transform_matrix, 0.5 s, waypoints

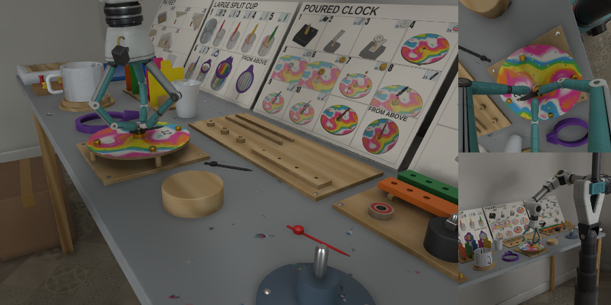R 427 110 37, 8 4 -100, -49 87 -1, 19, tips 0 -16 167, 14 8 168, -14 9 167. Camera 179 -519 284, 53 75 -39, 82 -58 0
matrix: -0.865 -0.494 0.084 0.427 -0.493 0.869 0.038 0.110 -0.092 -0.008 -0.996 0.037; gripper: 0.019; thumb: 0.000 -0.016 0.167; index: 0.014 0.008 0.168; middle: -0.014 0.009 0.167

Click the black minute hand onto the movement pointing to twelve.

matrix: -0.176 -0.912 0.370 0.466 -0.938 0.269 0.216 0.045 -0.297 -0.309 -0.903 0.047; index: 0.014 0.008 0.167; middle: -0.013 0.009 0.167
